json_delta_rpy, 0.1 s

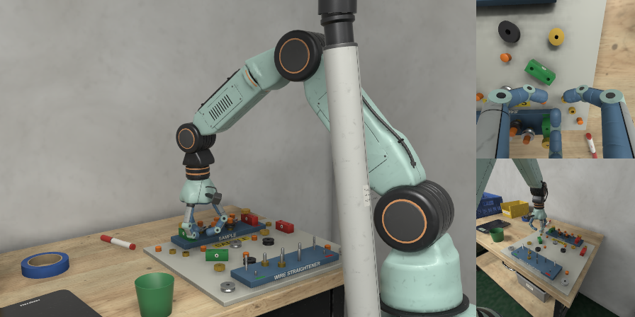R 476 163 74, -1 0 -100, 54 84 -1, 27, tips 0 -22 132, 19 11 132, -19 11 132. Base. Camera -599 803 509, 80 -57 -19, -58 -81 -2

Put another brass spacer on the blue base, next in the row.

{"arm": {"position": {"x": 11.5, "y": 6.1, "z": -7.8}}}
